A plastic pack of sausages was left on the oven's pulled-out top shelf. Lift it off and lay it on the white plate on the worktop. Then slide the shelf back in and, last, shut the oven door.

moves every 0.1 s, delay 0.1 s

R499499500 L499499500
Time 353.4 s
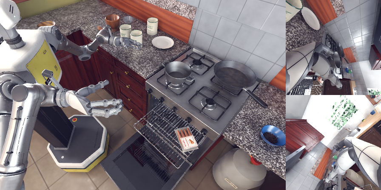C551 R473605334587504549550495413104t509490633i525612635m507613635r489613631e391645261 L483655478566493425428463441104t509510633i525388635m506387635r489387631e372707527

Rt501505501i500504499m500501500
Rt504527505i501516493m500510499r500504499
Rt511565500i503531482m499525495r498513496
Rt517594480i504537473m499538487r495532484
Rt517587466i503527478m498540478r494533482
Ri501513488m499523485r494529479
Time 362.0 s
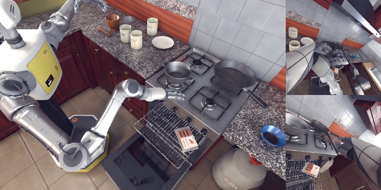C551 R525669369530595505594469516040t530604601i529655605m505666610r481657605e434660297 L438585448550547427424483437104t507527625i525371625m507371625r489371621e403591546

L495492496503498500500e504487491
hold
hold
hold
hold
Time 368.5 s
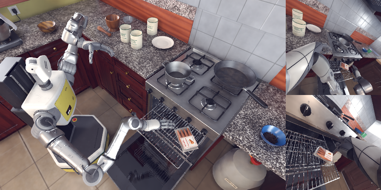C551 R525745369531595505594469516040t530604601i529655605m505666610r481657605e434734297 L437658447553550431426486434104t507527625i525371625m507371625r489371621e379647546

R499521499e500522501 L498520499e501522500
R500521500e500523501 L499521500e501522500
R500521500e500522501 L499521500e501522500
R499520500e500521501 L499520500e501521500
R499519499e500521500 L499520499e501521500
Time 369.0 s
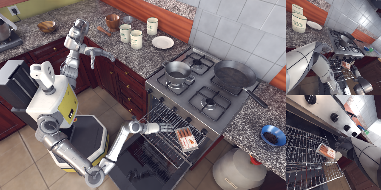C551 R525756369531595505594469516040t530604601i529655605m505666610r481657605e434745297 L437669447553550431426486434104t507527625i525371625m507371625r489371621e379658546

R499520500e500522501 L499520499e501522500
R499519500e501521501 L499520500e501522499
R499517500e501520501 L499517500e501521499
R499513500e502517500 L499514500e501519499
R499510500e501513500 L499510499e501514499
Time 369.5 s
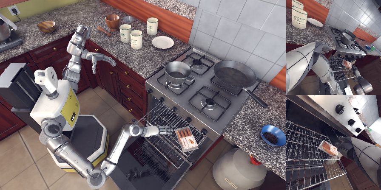C551 R525766369531595505594469516040t530604601i529655605m505666610r481657605e434756297 L437679447553550431426486434104t507527625i525371625m507371625r489371621e379668546

R500506500e501508500 L499507499e501509500
R500503499e500505501
hold
L499500500
R499500500
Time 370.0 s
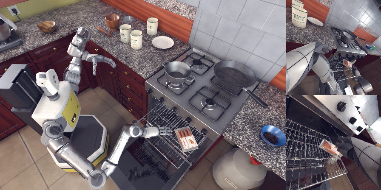C551 R525768369531595505594469516040t530604601i529655605m505666610r481657605e434760297 L437681447553550431426486434104t507527625i525371625m507371625r489371621e379672546

hold
hold
R499502500 L499503500
R499509500e500509500 L499509500e501510500
R499518500e500518500 L499518500e501518500
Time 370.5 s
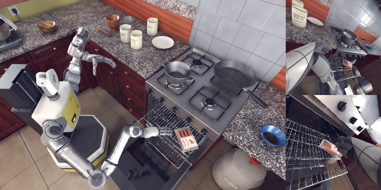C551 R525769369531595505594469516040t530604601i529655605m505666610r481657605e434760297 L437682447553550431426486434104t507527625i525371625m507371625r489371621e379673546

R500525499e499525500 L499525499e501523500
R500525500e499525501 L499525499e501523500
R499523500e500524501 L498524499e501523500
R499520500e500522500 L499521500e501523500
R499514500e502519500 L499515500e501521499
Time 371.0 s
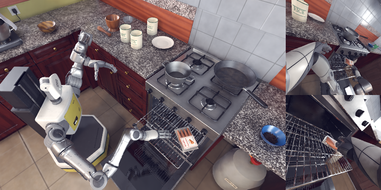C551 R525782369531595505594469516040t530604601i529655605m505666610r481657605e434771297 L437695447553550431426486434104t507527625i525371625m507371625r489371621e379683546

R499506500
hold
hold
hold
hold
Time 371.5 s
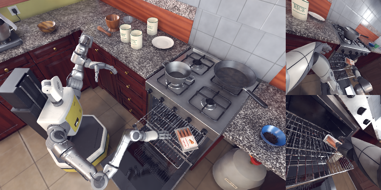C551 R525784369531595505594469516040t530604601i529655605m505666610r481657605e434775297 L437697447553550431426486434104t507527625i525371625m507371625r489371621e379688546

R510500502503500501500
R521500504505500502500
R533501507507499503500
R540502509508499503500
R546502510510500503500
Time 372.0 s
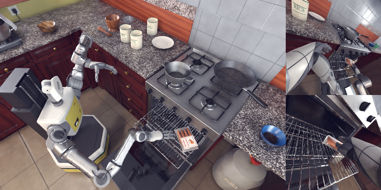C551 R535785372527596512595472515040t530604601i529655605m505666610r481657605e437775301 L437698447553550431426486434104t507527625i525371625m507371625r489371621e379688546

R549503511511500503500
R551505511511500503500
R550507510511500503500
R548510510511500502500
R543513509510500502500
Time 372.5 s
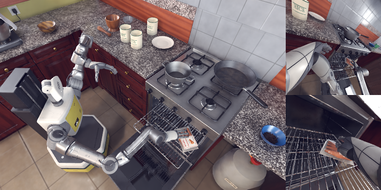C551 R560788378518594530597478511040t530604601i529655605m505666610r481657605e448770320 L437698447553550431427486434104t507527625i525371625m507371625r489371621e379688546

R536515507508501501500
R528516505506501500500
R517516503503501500500
R509513501501501499500
R504507500
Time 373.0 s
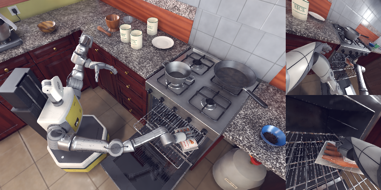C551 R574797382514590540598480509040t530604601i529655605m505666610r481657604e455760344 L437698447553550431426486434104t507527625i525371625m507371625r489371621e379688546

R501503499r499499502
Rr498498502
hold
R497500499r498499501
R495499499499500501500r498497503
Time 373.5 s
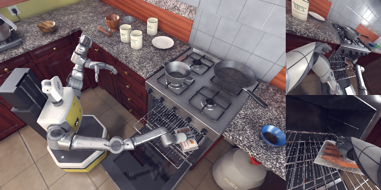C551 R576798382516590540597479509040t530604601i529655605m505666610r481658604e456759348 L437698447553550431426486434104t507527625i525371625m507371625r489371621e379688546

R492499497498499502500
R489498496496497503500r499496505
R486498494494496504500r499496505
R483497493492494505500r499495506
R480496493490493506500
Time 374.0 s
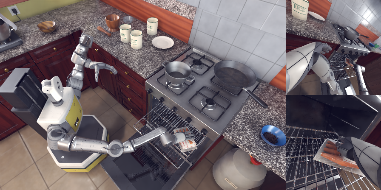C551 R571798380511594533598483515040t530604601i529655605m505666610r481659603e455760342 L437698447553550431426486434104t507527625i525371625m507371625r489371621e379688546

R478494492488491507500
R476494492487491508500r500494506
R476493493486491508500r501494506e501485492
R475493494485491508500e501486494
R475492494485490509500r502495505
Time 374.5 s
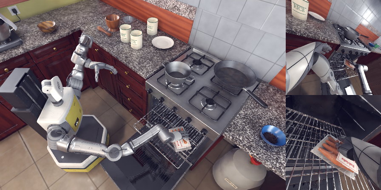C551 R560795375497599511595499531040t530604601i529655605m505666610r480655606e454758335 L437698447553550431426486434104t507527625i525371625m507371625r489371621e379689546

R474492495486491509500i500498502r502495505
R474492496489491510500i500497503
R473493495493491510500i501497503r502497504
R473496495497492508500r502498502
R472499496499492504500i501496504r502499501
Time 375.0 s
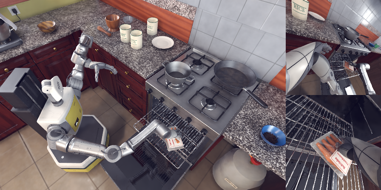C551 R547791372484598491588518544041t530604601i529658601m505666610r481652610e454753331 L437698447553550431426486434104t507527625i525371625m507371625r489371621e379689546

R473501496500493502500i501495505r501501499
R475501497500494502500r501504497
R480501497500495502500i501496504
R483501498500496502500i501495506r500503497
R487501498500497502500i501495507r499501498
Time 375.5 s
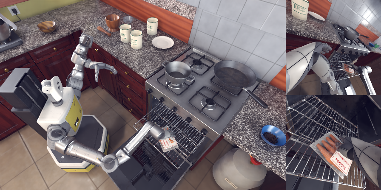C551 R535791370484598489582519553041t530604601i529657601m505666610r482656607e450757318 L437698447553550431426486434104t507527625i525371625m507371625r489371621e379689546

R491501499500498502500i501494507
Ri501495506
R498501500499499502500i502493508
hold
hold
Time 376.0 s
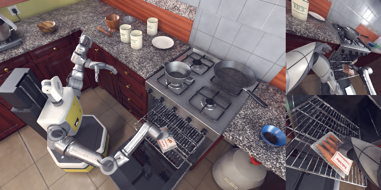C551 R532790370484598489581520555041t530604601i528657601m505666610r481656605e449758315 L437698447553550431426486434104t507527625i525371625m507371625r489371621e379689546

R499491499i503492509 L505503491501500500500
R499480498500499500500e502486500 L511508481502501500500
R493468491502500496500i502493507 L518513470504502501500
R483463483504502492500i499502498 L523516465505502501500
R471469472507503488500i498505495 L527518460506503502500
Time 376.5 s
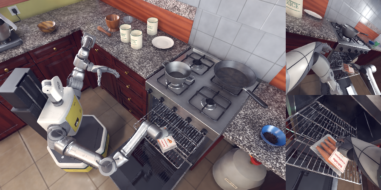C551 R530781368487599490582516555037t530604601i531649611m505666610r481656605e448754313 L443702438551553432425488435104t507527625i525371625m507371625r489371621e386684541

R461482466509503485500 L529521459506503502500e542482460
R454495465510504484500i499503497 L530522459506503501500e541485458
R450503468511504484500 L531523461506502501500e540489458
R449509470511504484500 L532524463506502501500e539495458
R449514472510503484500 L532524463506502501500e537499458
